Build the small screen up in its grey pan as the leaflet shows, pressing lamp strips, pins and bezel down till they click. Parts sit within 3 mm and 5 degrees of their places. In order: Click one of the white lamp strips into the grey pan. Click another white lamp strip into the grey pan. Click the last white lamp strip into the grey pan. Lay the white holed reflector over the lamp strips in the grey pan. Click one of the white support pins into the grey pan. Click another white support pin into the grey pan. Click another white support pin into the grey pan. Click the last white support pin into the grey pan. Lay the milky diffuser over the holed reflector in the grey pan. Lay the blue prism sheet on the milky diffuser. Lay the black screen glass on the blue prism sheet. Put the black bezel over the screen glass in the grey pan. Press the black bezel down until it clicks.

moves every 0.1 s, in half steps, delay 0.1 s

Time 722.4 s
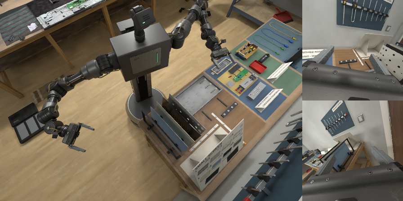C565 R410708286595507468467523408110e334718373 L625713414533507406406507467110e588688538

hold
R500496500 L500496500
R500486500e500486500 L500486500e500486500
R500470500e500470500 L500470500e500470500
R500456500e500458500 L500458500e500458500
R501448502e499456498 L500448500e498450501
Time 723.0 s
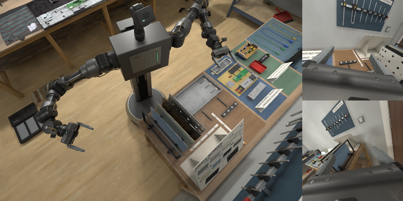C565 R410704286595507468467523408110e334715373 L625709414533507406406507467110e588685538

R501454502e500458500 L500454500e498456501
R500456500e500458500 L500456500e500456500
R499458498e500458500 L500458500e500458500
R500460500e500460500 L500460500e500460500
R500462500e500460500 L500462500e500462500
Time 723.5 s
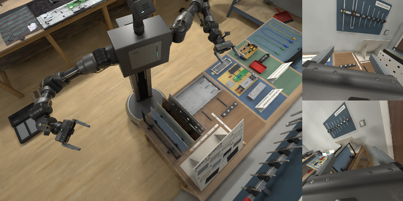C565 R410692286595507468467523408110e334704373 L625697414533507406406507467110e588673538

R500462500e500460500 L500460500e500462500
R500458500e500460500 L500458500e500460500
R500462500e500462500 L500462500e500462500
R500464500e500462500 L500464500e500462500
R500462500e500462500 L500462500e500462500
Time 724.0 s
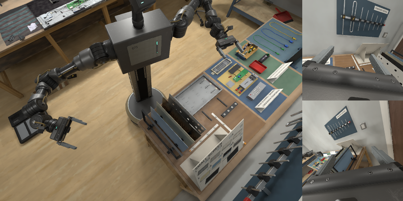C565 R410681286595507468467523408110e334691373 L625685414533507406406507467110e588661538

R500466500e501464502 L500466500e500466500
R500478500e501470502 L500478500e502476499
hold
hold
hold
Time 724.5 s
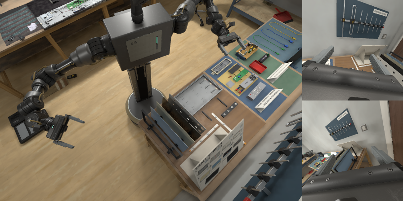C565 R410676286595507468467523408110e334686373 L625681414533507406406507467110e588656538

hold
hold
R501498502 B500500498
B500500489
B500500474
R497500499 L499500498 B500500459
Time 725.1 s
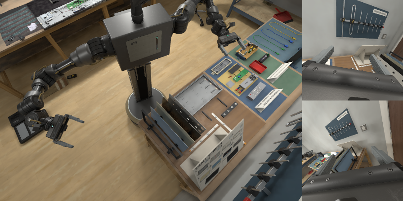C565 R408676287594507467466523409110e333686375 L624681413532507406405507468110e589656537

R496500500 B500500447
R496500502 B500500438
R496500502 L499498498 B500500432
B500500429
B500500429
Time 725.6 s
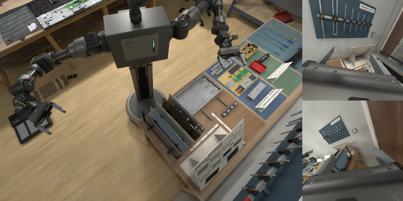C565 R376676304585507449448523418110e322686405 L614681382512507401401507488110e605656511

L500500500 B500500433
B500500442
B500500451
R502498499 L501500502 B500500464
R504498498 B500500478
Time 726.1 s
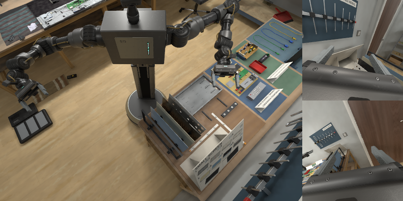C565 R345676331571507430430523432110e316686442 L595681350488507401401507512110e617656477

L503500503
R504500498
hold
hold
L500500500
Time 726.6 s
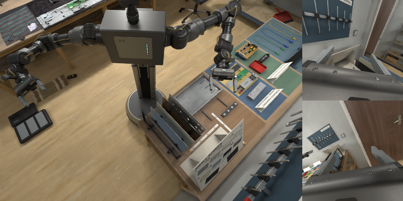C565 R342676335568507427428523435110e316686448 L591681346485507401401507516110e618656472

hold
hold
L504488494
L512472487
L520448475
L528428467
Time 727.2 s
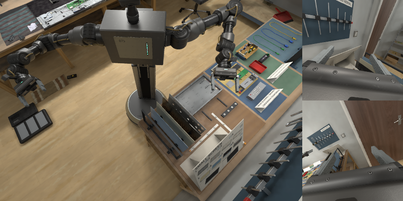C565 R342676335568507427428523435110e316686448 L593677344485507401401507516110e618654471

L530416462
L533412459
L533410459
L534410460
L534412460
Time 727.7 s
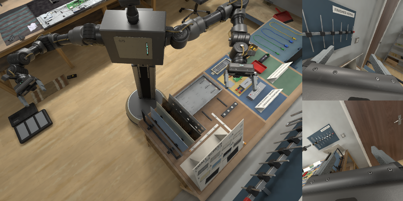C565 R342676335568507427428523435110e316686448 L602652333484507401402507516110e620640463

L534414460
L530418462
L527424465
L520444475
L515464485
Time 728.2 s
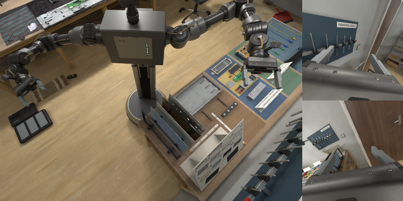C565 R341676335568507427428523435110e316686448 L609633323484508402402507516110e622634455

L509482494
hold
hold
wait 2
L499502498
L500510496502500504500e506512498
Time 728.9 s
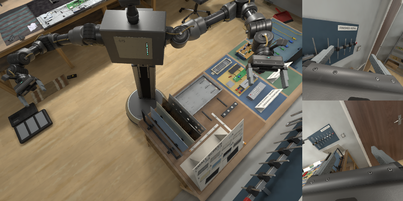C565 R341676335568507427428523435110e316686448 L610631322485507401401507516110e622633454

L503528490506502510500e511524489
L502548484511502517500e516534481
L498568475516504524500e520542470
L491586467520506528500e523550460
L477602460526508533500e524556447
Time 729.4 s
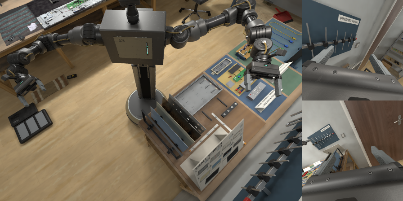C565 R342676335568507427428523435110e316686448 L609644318480515403402488518110e626643447

L460612454532510537500e523560430
L438620448537514537500e521560414
L418620447540516534500e516554403
L401618452544518529500e508542393
L388610457550520523500e501526381
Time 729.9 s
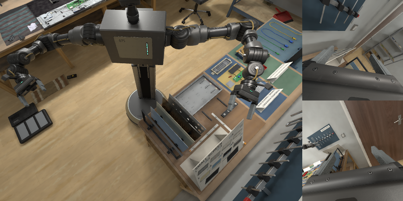C565 R342676335568507427428523435110e316686448 L595672306463534414413456520110e631655431

L383602468554518517500e492512374
Re500500500 L385588478555518508500e482494371
L399576490555514497500e474474377
L414562501556512488500e463450377
L437548509552506479500e457436390
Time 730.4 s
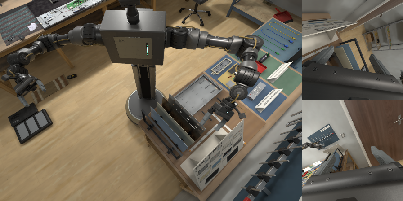C565 R342676335568507427428523435110e316686447 L566696300448565445419441507110e628657399

L469530513547498472500e452422409
L492512518542492466500e446412421
L518496518534488462500e445410438
L534484519528484463500e447414455
L544472519524480462500e449416469
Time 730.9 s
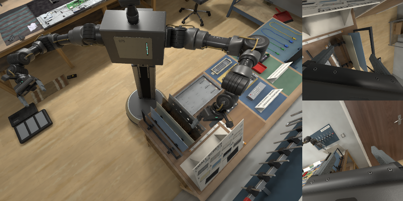C565 R341676335568507427428523435110e316686447 L564700304476594474406471481110e612632375

L548466517518478465500e452424478
L545464516514480471500e459434489
L540464514510482477500e465446495
L533470512505486481500e473460498
L520480507504492488500e484476498
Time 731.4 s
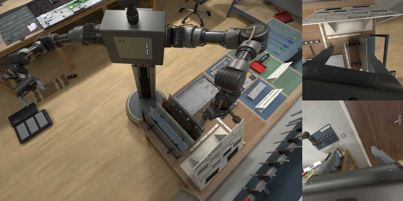C565 R341676335568507427428523435110e316686447 L575691308504599483407497463110e603616372

L510492503502496495500e493488499
hold
hold
hold
hold
L502506495499500498492
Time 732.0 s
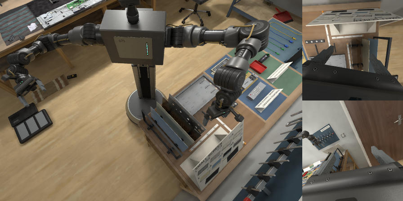C565 R342676335568507427428523435110e316686448 L576690308506599484408500461110e602615372

L507514484499500498472
L511526469
L514534455500500500460
L518540449500500500460
L518540449500500500460
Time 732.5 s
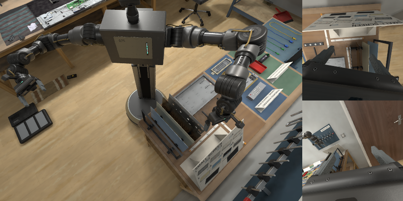C565 R341676335568507427428523435110e316686448 L579697300507599484408500461094e599618366

L517538452498500501460
L515534457498500501460
L511524468499500498469
L507516480
L504508490
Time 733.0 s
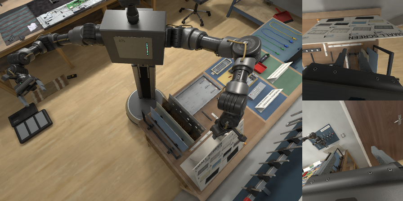C565 R342676335568507427428523435110e316686448 L583705290507599484408501461034e594623358

hold
hold
hold
B499500497
B494500489
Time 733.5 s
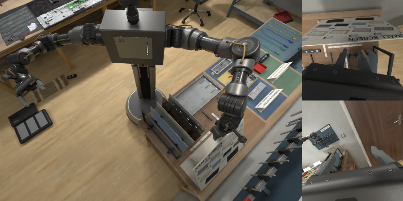C565 R341676335568507427428523435110e316686448 L583705289508598484408501461034e594623358

B488500478
L496496506 B481501466
R496498510 L495492509498502501500 B475501455
R496498510 L496494506 B470501447
L499496503 B466502440
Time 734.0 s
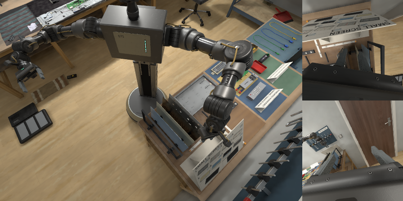C565 R328676366557507418419523445110e320686481 L561705287505598483403500475034e583623353

R502498504 B462502431
L500500500 B459503427
B458503425
B457503424
B457503425
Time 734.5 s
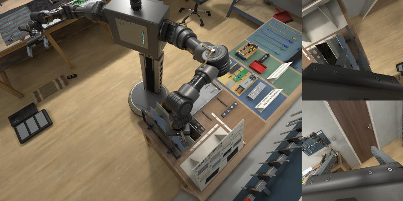C565 R317676424535507407408523467110e334686531 L522705289500598482400500500034e562623348

B459503426
B461503429
B464503436
B468502445
R500500496 L501502497 B473502454
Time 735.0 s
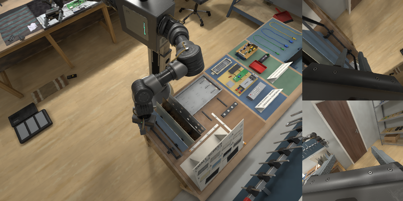C565 R321676488509507401403523493110e368686587 L483705303496598483404500527034e536623349

B479501463
L502504495 B485501474
R499500492 B491501484
R498500490 L502502495 B497501495
B500501506
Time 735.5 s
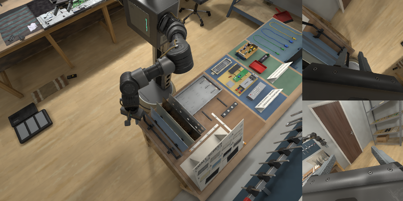C565 R328676512498507400403523503110e388686610 L470705311494598483407500537034e526623352

B500501517
B500501529
L504500500500498500500 B500501541
R504498498 L506500500 B500501552
B500501559
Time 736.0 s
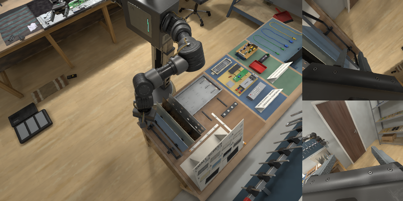C565 R328676494509507401403523493110e379686600 L490705309496598483404501526034e538623355

R502500495 L504502498 B500501566
B500501572
B500501574
L503498501 B499501576
B499501577
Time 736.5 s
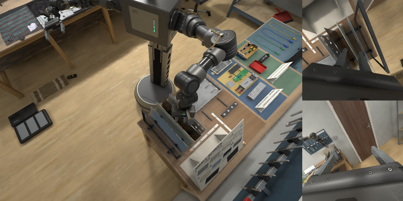C565 R336676448535507406408523468110e357686566 L541705313500598482400501500034e574623369

B499501575
B500501571
B500501565
B499501557
R498500501 L497500499 B499501548
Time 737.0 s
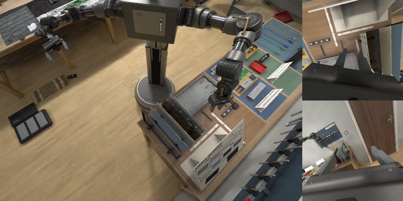C565 R358676403560507420421523443110e344686518 L593705332505598483404500471034e612623400

L496498502 B499501539
R497500503 B499501529
B499501516
R495500504 L495500498 B501501508
B509501513
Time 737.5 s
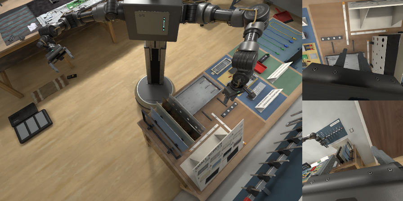C565 R367676390567507426427523436110e343686504 L608705342507598484407500463034e620623411

B521501528
R504502490 L507504495 B533502540
R510502483 B541502545
B544502550
B542502550
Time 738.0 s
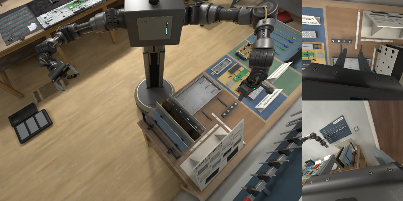C565 R390676349580507440440523423110e345686456 L636705346510598486416501446034e635623417

B536501544
B526500529
B513500513
R493498509 L493494505
hold
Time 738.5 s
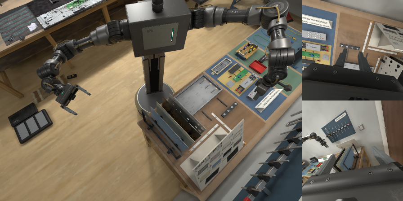C565 R407676326586507449449523417110e351686427 L651706349511598487422500438034e643623419

hold
hold
hold
hold
hold
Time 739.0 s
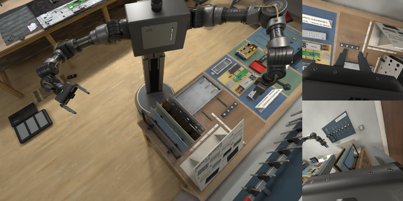C565 R406676327586507449449523417110e350686428 L651705350511598486422500437034e643623419

hold
hold
L500500500
L502502499500502500500
L501506497500506500500
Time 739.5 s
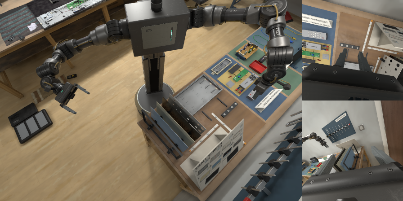C565 R406676327586507449449523417110e351686428 L650705350512598486422501438034e643623419

L497508497498514501500e508512503
L491514495496524502500e516524507
L490520491496534502500e516526508
L491524489494538502500e516528508
L491526489494538502500e516530508
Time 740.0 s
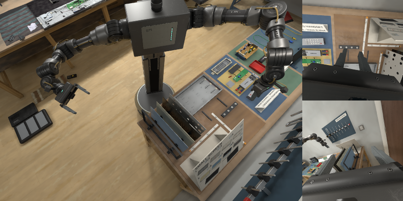C565 R406676327586507449449523417110e351686428 L648709348507598482409498458034e646629421

L489524489494538500500
L487522490494538500500
L487522490496538502500
L489522489496538502500e509530501
L489522489494538502500e512534502
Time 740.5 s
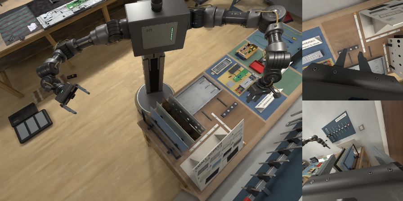C565 R406676327586507449449523417110e351686428 L645715345498597476400496491034e648634421

L490526491494538502500
L489524489494538502500
L488524492496538500500
L488522492494538500500
L487522490494538502497
